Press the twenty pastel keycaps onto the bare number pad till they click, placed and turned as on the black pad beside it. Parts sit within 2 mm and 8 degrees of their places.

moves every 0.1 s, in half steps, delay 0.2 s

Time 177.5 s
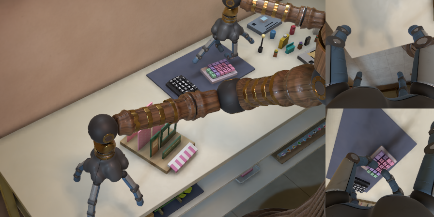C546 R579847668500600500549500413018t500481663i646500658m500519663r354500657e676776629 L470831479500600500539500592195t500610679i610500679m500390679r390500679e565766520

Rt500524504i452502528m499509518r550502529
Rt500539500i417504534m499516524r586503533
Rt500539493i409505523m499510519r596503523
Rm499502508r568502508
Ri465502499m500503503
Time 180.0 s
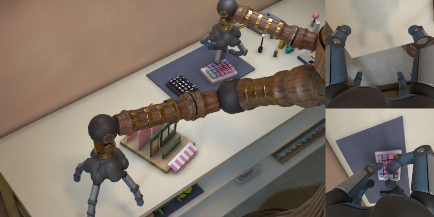C546 R579851670512598518449522417014t500500679i534500632m500534632r466500632e663790609 L470831479500600500539500592195t500610679i610500679m500390679r390500679e565766520

R500504500508538494500
R501502499504518496500
R501504496501506499500
R501512499
R503534500
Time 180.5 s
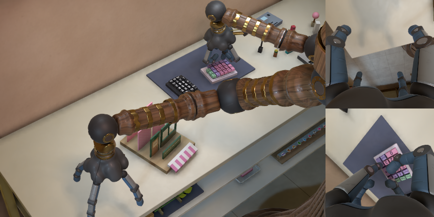C546 R579853670523596518426529439014t500500679i534500632m500534632r466500632e656790610 L470831479500600500539500592195t500610679i610500679m500390679r390500679e566766520

R503546500
R501540496
Rt500496502
Rt500495503
hold
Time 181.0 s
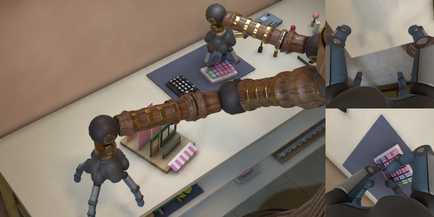C546 R580856671523595520426530440011t500503677i534500632m500534632r466500632e656790610 L470831478500600500539500592195t500610679i610500679m500390679r390500679e565766520

R500534494
R498508493t500493504
R500482492t500493504
R515474487
R530478479t500501500e519508477
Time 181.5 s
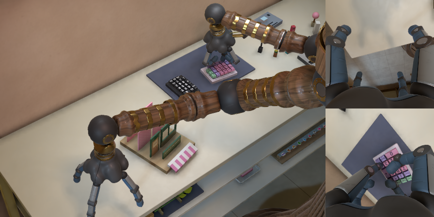C546 R579855670523596518427529439017t500498680i534500632m500534632r466500632e655790609 L470831479500600500539500592195t500610679i610500679m500390679r390500679e565767520

R526496478t500503498e515506481
R514512485
R506532497
R503544500
R501536499t500499501
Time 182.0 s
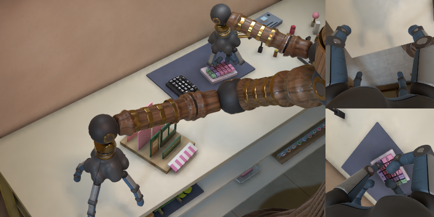C546 R584856668523596519426529439014t500501678i534500632m500534632r466500632e659792604 L470830478500600500539500592195t500610679i610500679m500390679r390500679e565766520

R498534496t500498501
R496508496t500497502
R496480493t500495503
R504472487
R512476478t500499500
